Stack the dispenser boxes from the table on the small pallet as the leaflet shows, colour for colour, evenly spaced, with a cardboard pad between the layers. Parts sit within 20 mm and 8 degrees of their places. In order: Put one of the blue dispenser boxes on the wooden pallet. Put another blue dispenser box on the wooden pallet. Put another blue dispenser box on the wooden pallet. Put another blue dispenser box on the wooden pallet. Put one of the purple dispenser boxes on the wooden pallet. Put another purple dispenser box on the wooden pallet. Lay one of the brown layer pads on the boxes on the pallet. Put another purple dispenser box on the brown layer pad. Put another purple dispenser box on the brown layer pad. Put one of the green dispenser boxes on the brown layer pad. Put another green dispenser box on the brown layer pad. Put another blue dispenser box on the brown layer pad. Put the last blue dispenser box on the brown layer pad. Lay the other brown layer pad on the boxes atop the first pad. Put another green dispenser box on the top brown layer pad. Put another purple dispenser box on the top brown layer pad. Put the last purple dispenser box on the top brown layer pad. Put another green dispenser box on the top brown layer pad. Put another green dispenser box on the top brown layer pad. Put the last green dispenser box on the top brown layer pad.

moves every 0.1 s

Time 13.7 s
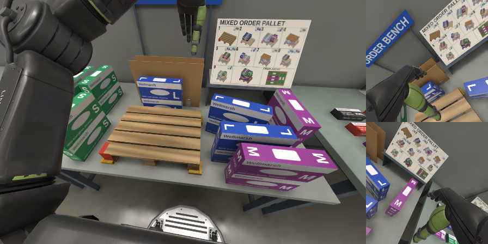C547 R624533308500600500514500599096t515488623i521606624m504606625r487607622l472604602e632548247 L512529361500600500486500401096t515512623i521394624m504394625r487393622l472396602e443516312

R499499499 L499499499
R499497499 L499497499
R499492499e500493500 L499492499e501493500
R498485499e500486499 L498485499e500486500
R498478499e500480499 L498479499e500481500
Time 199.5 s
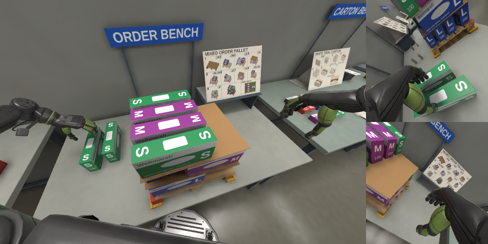C547 R587570311500600500468500595069t515505625i521588626m504588625r487589622l472591609e636547230 L379624341500600500405500468068t515495624i521412625m504412625r487411622l472409609e373556267

L491508499
hold
hold
L501498499500500500500
hold
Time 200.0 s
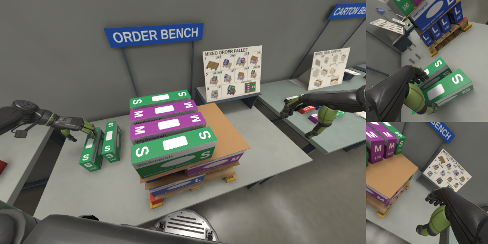C547 R587570311499600500468500595069t515505625i521588626m504588625r487589622l472591609e635547230 L377626341500600500404500472068t515495624i521412625m504412625r487411622l472409609e373557269

L500500500
L500506501500501500500
L501514501500502500500
L501523501500502500500e505505513
L501527500t500495500i500505500m500505500r500504500l500506501e506505511
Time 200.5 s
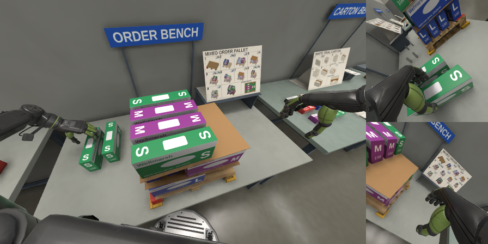C547 R587570311500600500468500595069t515505625i521588626m504588625r487589622l472591609e635547230 L377632341500600499404500474068t515495624i521412625m504412625r487411622l472409609e375559273

L501522500l500507501
L500516499t500495500i500505500m500505500r500505500
L500507499t500496500i500505500m500505500r500505500l500504500
Lt500496500i500505500m500505500r500505500l500504500
Lt500496500i500505500m500505500r500505500
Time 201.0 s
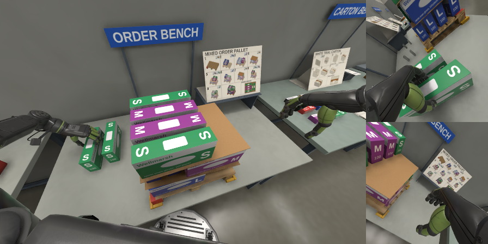C547 R587570311500600500468500595069t515505625i521588626m504588625r487589622l472591609e636547230 L377640341500600500403500474053t515488624i521420626m504420625r487419622l472419610e376561276

L500499499t500496500i499500500m500505500r500505500l500504500
Lt500496500i500499500m500501500r500505500l500504500
Lt500494499i500504499m500502499r500506500l500505500
Lt501480497i500512499m500505499r500503499
L500497499t502469493i499518497m500509498r500505499
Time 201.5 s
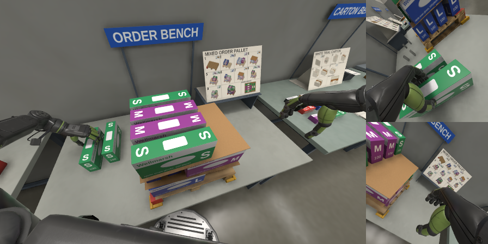C547 R587570311499600500468500595069t515505625i521588626m504588625r487589622l472591609e635547230 L377640341500600500403500474048t515485624i521422625m504422625r487423622l472424609e376561276

L500490499t502466491i499517497m500510498r501505499
L501481499t502465490i499519496m501511497
L502466499i500520496m501512497l500501500
L502453499
L501445499r500505499l500502500
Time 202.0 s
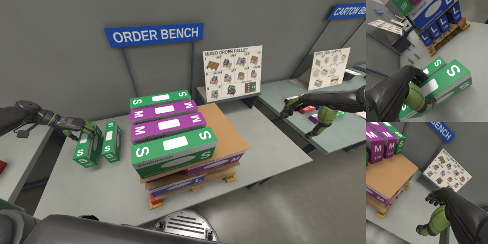C547 R587570311500600500468500595069t515505625i521588626m504588625r487589622l472591609e636547229 L377625341500600500404500474046t516484624i521422625m504423625r488423622l472425609e374557271

L501443499
L502442500
L502442500
L503442499
L505441499
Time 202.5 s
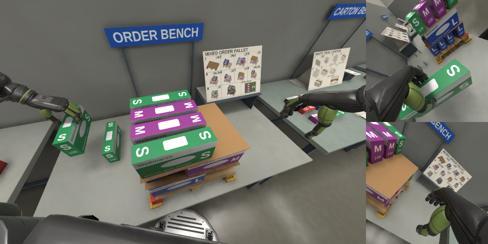C547 R587570311500600500468500595069t515505625i521588626m504588625r487589622l472591609e636547230 L377595341500600500404500474046t517484624i521423625m504423625r487423622l472425609e373552267

L508442499t500466490l501502500e503488506
L511443499e504486506
L515444499
L520445498
L526447498
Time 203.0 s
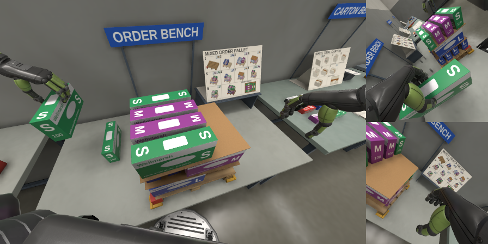C547 R587569311500600500468500595069t515505625i521588626m504588625r487589622l472591609e636547230 L385565341500600500404500474046t517484624i521423625m504423625r487423622l473426609e374546270

L531450498
L537456497t499466490l500501500
L542461496
L547467496
L551473496e506489508
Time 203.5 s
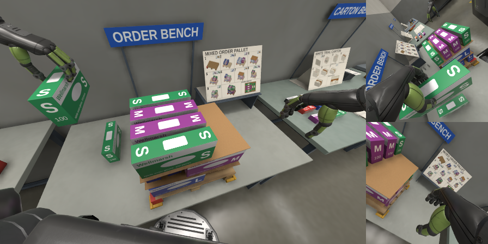C547 R587570311500600500468500595069t515505625i521588626m504588625r487589622l472591609e636547230 L406545340499600500404499474046t516484624i521423625m504423625r487423622l473425609e377539276

L553480496e505491505
L555485495e506491508
L556488495e508491510
L556489495e510490512
L555489495500499499500e512489515
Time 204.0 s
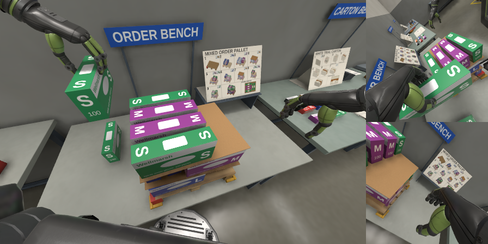C547 R587570311499600500468500595069t515505625i521588626m504588625r487589622l472591609e635547230 L436539338499600500404499473046t516484624i521423625m504423625r487423622l473425609e381534281

L556489495e514487516
L556490496e517485517
L555490495t498466490r501505499e520484519
L555490495e522483519
L555490496e525482519
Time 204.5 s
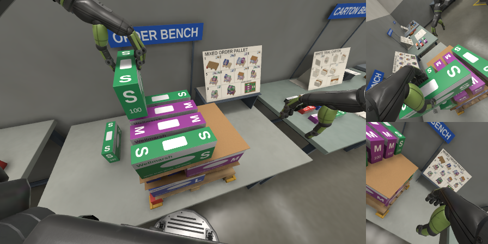C547 R587570311499600500468500595069t515505625i521588626m504588625r487589622l472591609e635547229 L466535336500600499404500473046t515484624i521423625m504423625r488423622l473425609e391526290

L555490496e529482519
L555489495e532482519
L554489495e534481517
L554489496e536481516
L554490496500499500500e539482514
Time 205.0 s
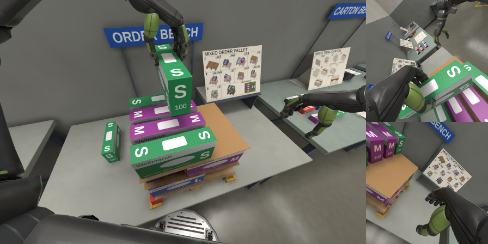C547 R587570311499600500468500595069t515505625i521588626m504588625r487589622l472591609e635547229 L495530334500600499404499473046t515484624i521423625m504423625r488423622l473425609e408516300

L555491495e542483512
L554497495e541487510
L551504496e538492510
L543519496e529500510
L533534497e519507510
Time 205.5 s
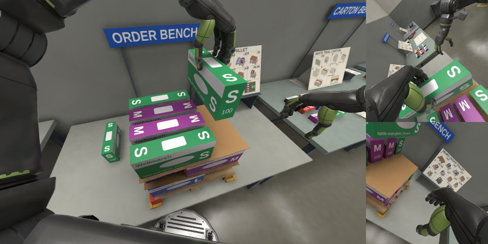C547 R586570311499600500468500595069t515505625i521588626m504588625r487589622l472591609e634547229 L522535332499600499404499472046t515484624i521423625m504423625r488423622l473425609e429510306

L521546498t501465490m500511498e508514510
L511551498e500518510
L504550498e496519510
L500544498e495517508
L498534499e495513505
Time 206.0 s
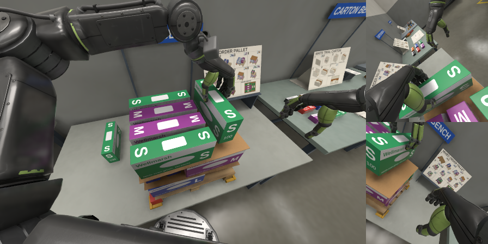C547 R586570311499600500468500595069t515505625i521588626m504588625r487589622l472591609e635547229 L528559332500600499404499472046t515484624i521423625m504423626r488423622l473425609e430519311

L498522499
L498509498
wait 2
L499498499
L498499499
L495503499
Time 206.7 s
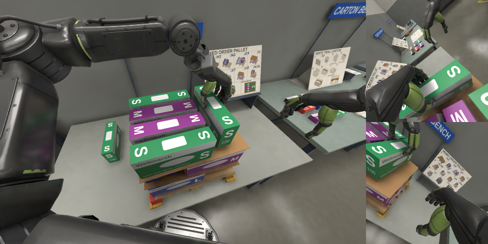C547 R586570311499600500468500595069t515505625i521588626m504588625r487589622l472591609e635547229 L527565332500600499404500472046t515484624i521423625m504423626r488423622l473425609e429521312

L491507498500500499500
L492509498
L495509498t501473494i500514498m500508498r500503500l500501500
L498504499t500491499i500505499m500503499r500501500
Lt500501500i500499500m500499500r500499500l500499500
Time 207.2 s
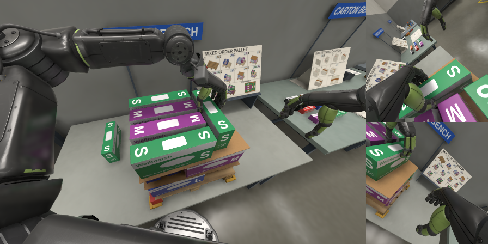C547 R586570311499600500468500595069t515505625i521588626m504588625r487589622l472591609e635547229 L525570331501600499404500472047t515485624i521423626m504423626r488423622l472425609e426523312

Lt500503500i500497500m500497500r500497500l500496500
Lt500504500i500495500m500495500r500495500
Lt500505500i500494500m500494500r500494500l500492500
Lt500504500i500497500m500497500r500497500
L499497499t499503500i499500500
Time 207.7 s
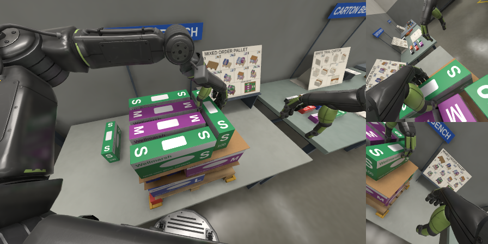C547 R586570311499600500468500595069t515505625i521588626m504588625r487589622l472591609e635547230 L525570332501600499404500472058t516489625i521416625m504416626r487417622l473417610e426523312

L499489499i500501500m500501500
L497478499t499507500i500495500m500495500r500494500l500494499
L489466500l500496500e495488493
L479460502t500503500e488487490
L465465505e477493489
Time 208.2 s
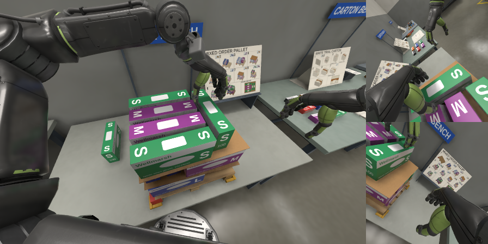C547 R586570311499600500468500595069t515505625i521588626m504588625r487589622l472591609e635547230 L521557332501600499404500472069t515496625i521412626m504412626r487411622l473411609e423519309

L453476507l500498499e468502488
L446487508l500498499e462509486
L444495508e462513485
L444500508e463515484
L445503508e465516482
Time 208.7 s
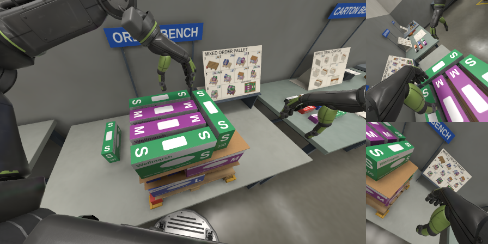C547 R587570311499600500468500595069t515505625i521588626m504588625r487589622l472591609e635547229 L494551337501600500404501472068t515495625i521412626m504412626r487411622l473410608e404524302

L445506508e468516481
L445507508500499501500
L445507508
L445507508
L445507508
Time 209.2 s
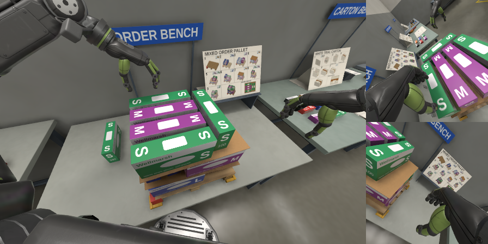C547 R587570311499600500468500595069t515505625i521588626m504588625r487589622l472591609e635547230 L468554341501600500404500471068t515495625i521412626m504412626r487411622l473410608e388533291

L445507509e481513480
L445507508e484510481
L446507508e487511484
L446510508e489509485
L447513508
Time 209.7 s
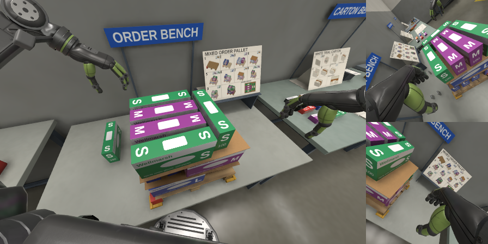C547 R587570311499600500468500595069t515505625i521588626m504588625r487589622l472591609e635547230 L435559347501600499404500471068t515495625i521412626m504412626r487411622l473410608e380540282

L449518508
L452524507
L456530506501499501500
L460536505
L466542504
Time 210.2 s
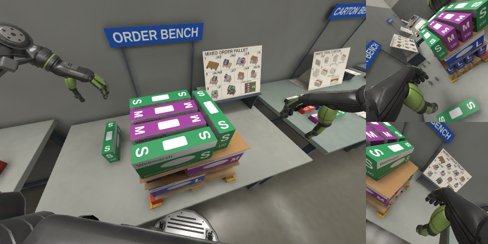C547 R587570311499600500468500595069t515505625i521588626m504588625r487589622l472591609e635547230 L410574351500600500404500471068t515495625i521412626m504412626r487411622l473410608e376546276

L472546504
L478549503
L483551502
L488553500e501509500
L491553500e501508502
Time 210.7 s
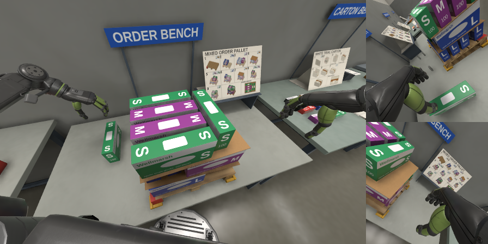C547 R587570311499600500468500595069t515505625i521588626m504588625r487589622l472591609e635547230 L399602353500600500404500471068t515495625i521412626m504412626r487411622l473410608e376552275

L495552500e502509505
L497550499
L499540499
L500527499
L501512499
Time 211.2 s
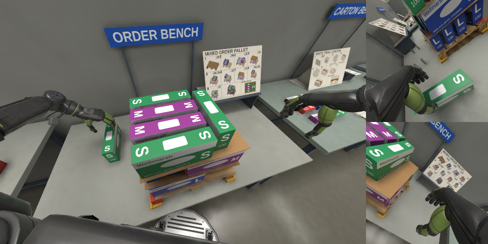C547 R587570311499600500468500595069t515505625i521588626m504588625r487589622l472591609e635547230 L397625353500600500404500471068t515495625i521412626m504412626r487411622l473410608e377557278

L501503499
hold
hold
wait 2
L501498499
L502498499
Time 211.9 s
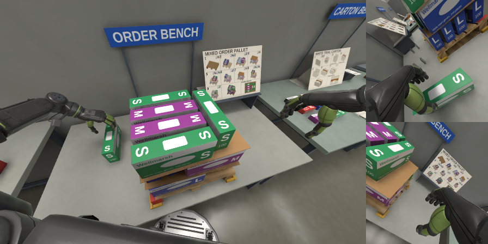C547 R587570311499600500468500595069t515505625i521588626m504588625r487589622l472591609e635547230 L398626353500600500404500471068t515495625i521412626m504412626r487411622l473410608e377557278

hold
hold
hold
L500506499
L501515498500501500500
L501523498
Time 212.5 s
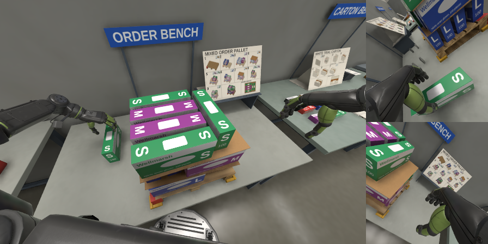C547 R587570311499600500468500595069t515505625i521588626m504588625r487589622l472591609e635547230 L398628353500600500404500471068t515495625i521412626m504412626r487411622l473410608e378558279

L500527499t500496500i500504500m500505500r500504500l500507501
L500523499
L501515499t500496500i500505500m500505500r500504500l500507500
L500507499t500496500i500505500m500505500r500505500l500505500
Lt500496500i500505500m500505500r500505500l500504500
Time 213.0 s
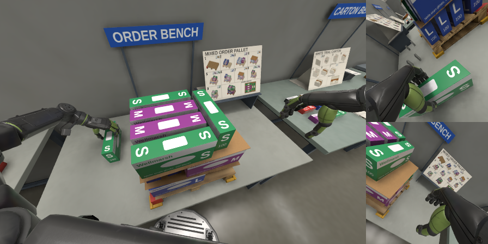C547 R587570311499600500468500595069t515505625i521588626m504588625r487589622l472591609e635547230 L398640353500600500404500472059t515491625i521416626m504417626r487415622l473418609e380562282

Lt500496500i500505500m500506500r500505500l500505500
Lt500496500i500505500m500506500r500505500l500505500
Lt500496500i500505500m500500499r500505500l500505500
Lt500499500i500501500m500501500r500507500
Lt501486498i500506499m501504499l500501500
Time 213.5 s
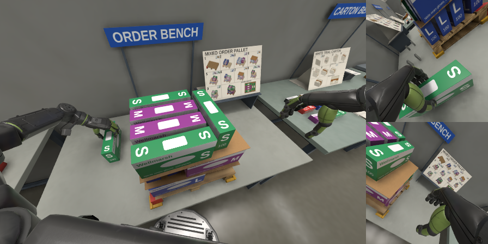C547 R587570311499600500468500595069t515505625i521588626m504588625r487589622l472591609e635547230 L398640353500600500404500472051t515488625i521422626m504421625r487423622l473425609e380562282

L500497499t502473495i500512498m501508499r500504499l500501500
L500490499t503464491i499517497m500510498r500505499l500502500
L501480499500500500500t502466491m500509497
L501466500t501465490i499520496m500512497
L501454499m501513497r501506499e494483493
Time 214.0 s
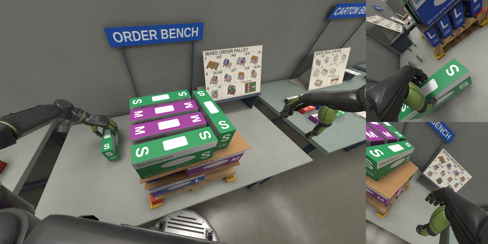C547 R587570311500600500468500595069t515505625i521588626m504588625r487589622l472591609e636547229 L398635353500600500404500472046t517484624i520422626m504423625r487424622l473426609e378560279

L501446499t500466490l500502500
L501444499
L502443500
L501441500
L502441500t499465490m500512497
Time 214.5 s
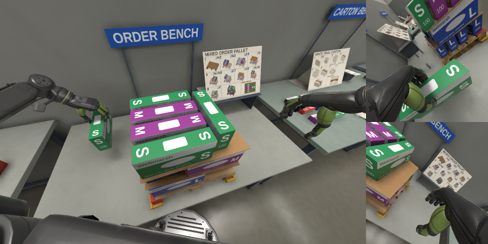C547 R587570311499600500468500595069t515505625i521588626m504588625r487589622l472591609e636547229 L398608353500600500404500472046t517485624i520423626m504424626r487425622l473427609e376553276

L502442499
L504443499e504484506
L507442499
L511442498
L514443498t498465490l501502500
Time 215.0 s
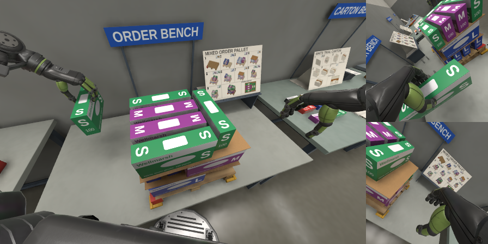C547 R587569311500600500468500595069t515505625i521588626m504588625r487589622l472591609e636547230 L400574353500600500404500472046t517485624i520423626m503424626r487425622l473427609e378544278

L519445498
L524448497
L531452496e510480510
L537456495e511480510
L543462494e511482510
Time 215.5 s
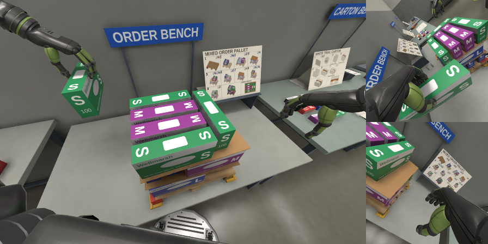C547 R587570311500600500468500595069t515505625i521588626m504588625r487589622l472591609e635547229 L414548352500600500404500472046t516485624i520423626m503424626r487425622l473427609e383535283

L547469494e512485511
L551476494e512487511
L553483493e512489511
L555488492t497465490i501519496l500501500e512489510
L555492492e513489510
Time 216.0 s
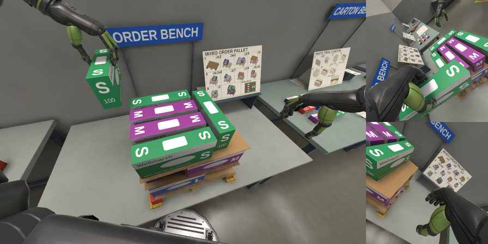C547 R587570311499600500468500595069t515505625i521588626m504588625r487589622l472591609e635547229 L439538349499600500404499472046t516485624i520423626m503424626r487425622l473427609e389528289

L555494493e516489513
L555494493e519489515
L555493493e521488515
L555493493e524486515
L555493492e527485515
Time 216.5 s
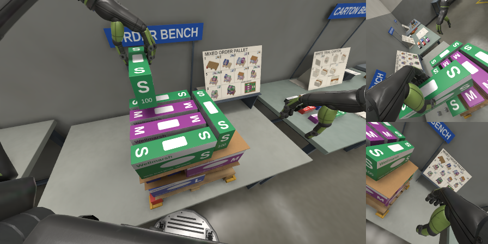C547 R587570311499600500468500595069t515505625i521588626m504588625r487589622l472591609e635547229 L471535345499600500404499472046t514485624i522424626m504424626r487424622l473426609e399522296

L555494492e530486515
L554494493e533486514
L554493493e535485513
L554493493t500465490i499518496e538485512
L554493493e540486510
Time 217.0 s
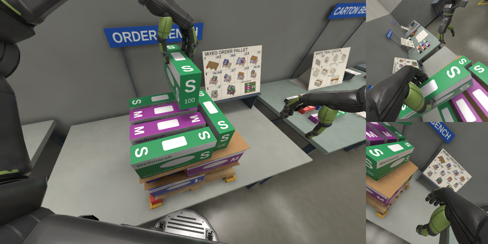C547 R587570311499600500468500595069t515505625i521588626m504588625r487589622l472591609e635547229 L501533342499600500404499472046t514485624i522424626m504424626r487424622l473426609e417514304

L554494493e543488509
L553493493e545489507
L553496492e546491505
L552503493e545495503
L547516493e538502504
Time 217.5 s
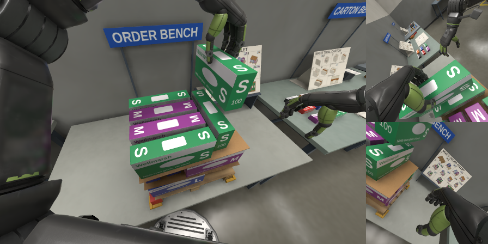C547 R586570311499600500468500595069t515505625i521588626m504588625r487589622l472591609e635547229 L531532339499600500404499472046t514485624i521424626m504424626r487424622l473426609e441508307

L539529494e529508506
L527541496t501465490e516513509
L516547497e506516510
L507549498e500517510
L501545498e498516509
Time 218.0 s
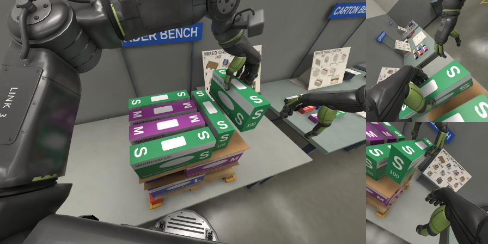C547 R586570311499600500468500595069t515505625i521588626m504588625r487589622l472591609e634547230 L545552337499600500404499472046t514485624i521424626m504424626r487424622l473426609e448515311

L499533498e499513507
L498521498e499509504
L498509498e500504502
Le501501501
L499497499
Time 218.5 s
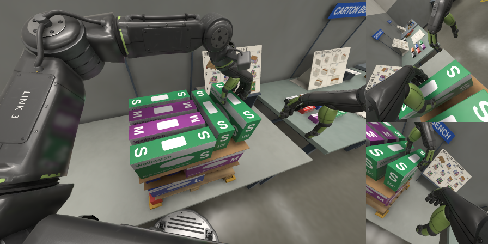C547 R586570311499600500468500595069t515505625i521588626m504588625r487589622l472591609e634547229 L545565337500600500404500472046t514485624i521424626m504424626r487424622l473426609e447519313

hold
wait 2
L498498499
L497498499
Lt502464491
hold
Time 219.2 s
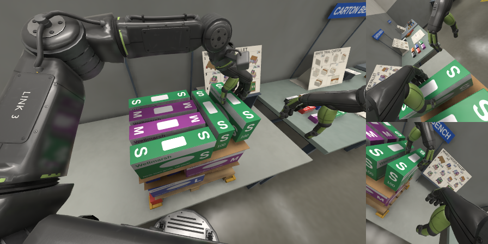C547 R586570311499600500468500595069t515505625i521588626m504588625r487589622l472591609e635547229 L545565337500600500404500472046t515485624i521424626m504424626r487424622l473426609e447519314

hold
L495503498
L491507497501501500500
L491510498
L495509499t500472494i500514498m501509498r500504499
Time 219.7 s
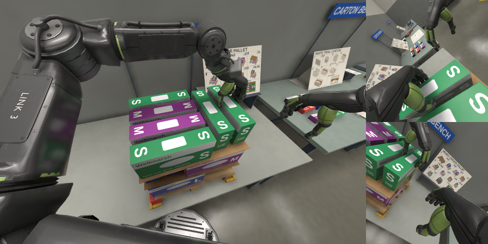C547 R586570311499600500468500595069t515505625i521588626m504588625r487589622l472591609e635547229 L542569337500600501404500472046t515485625i521424626m504424626r487424622l473427609e444520314

L499505499t500490499i500505499m500503499r500502500l500501500
Lt500501500i500499500m500499500r500499500l500499500
Lt500503500i500497500m500497500r500497500l500496500
Lt500504500i500495500m500495500r500494500l500495500
Lt500505500i500492500m500493500r500493500l500492500
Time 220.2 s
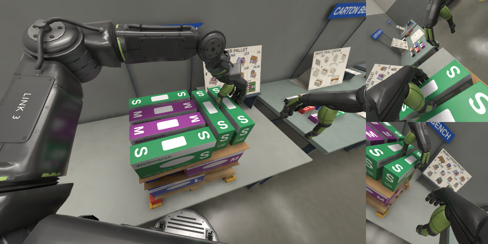C547 R586570311499600500468500595069t515505625i521588626m504588625r487589622l472591609e635547229 L543570337500600501404500472053t515489625i521421626m504421626r487421622l473423609e444521314

Lt500502500i500496500m500496500r500496499
L499498499i500499500l500494500
L498490499t500499499
L497480499t500499499m500501500
L491470498t500498500e496487493
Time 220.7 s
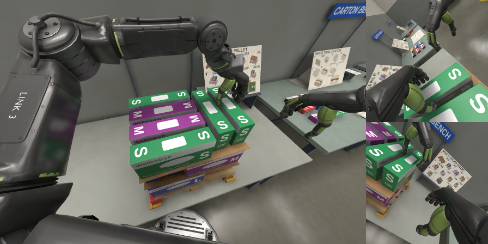C547 R586570311499600500468500595069t515505625i521588626m504588625r487589622l472591609e635547229 L542566337500600501404500472058t515490624i521417626m504417626r487417621l473415609e444520314

L482463497t500499500e488484491
L470464496
L459470494
L453478493
L451481493e460498488
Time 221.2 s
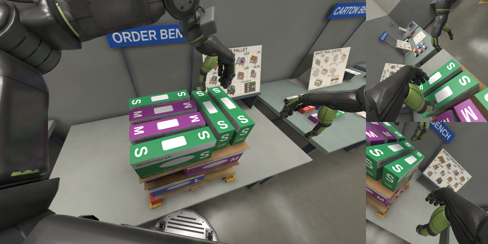C547 R586570311499600500468500595069t515505625i521588626m504588625r487589622l472591609e635547230 L523549334500600501404500472056t515489624i521417626m504418626r487417621l473415609e430515309

L450484493e460499486
L450486493e461502485
L452487493e463506485
L455487494e467507485
L464490495499500500500e476505488
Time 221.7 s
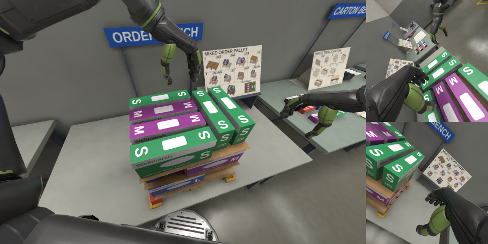C547 R587570311499600500468500595069t515505625i521588626m504588625r487589622l472591609e635547230 L499542331500600501404500472056t515489624i521417626m504418626r487417621l473415609e409516301

L475493496
L487496497
hold
hold
hold
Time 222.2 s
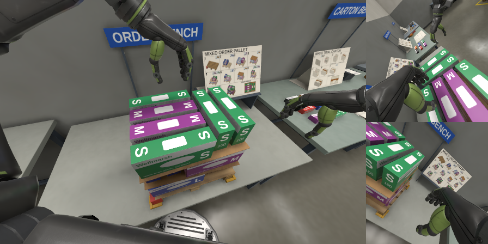C547 R587570311499600500468500595069t515505625i521588626m504588625r487589622l472591609e635547230 L494541331500600500404500472056t515489624i521417626m504418626r487417621l473415609e404517298

hold
hold
hold
hold
hold
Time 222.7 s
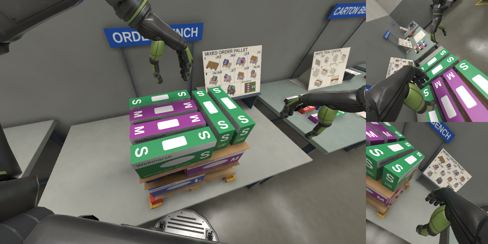C547 R587570311499600500468500595069t515505625i521588626m504588625r487589622l472591609e635547230 L494541331500600500404500472056t515489624i521417626m504418626r487417621l473415609e404517298

hold
hold
